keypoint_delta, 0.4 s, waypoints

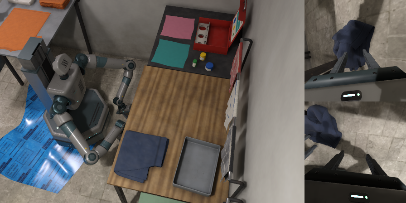R -296 2206 1045, 0 100 0, -22 0 -98, 89. L -240 2338 1311, 46 85 -26, -87 49 8, 62. Base. Camera 2436, -2 84 54, 100 2 0

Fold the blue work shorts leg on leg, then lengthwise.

R500500500500500500500500500 L498513517516493490488483451 B500500500
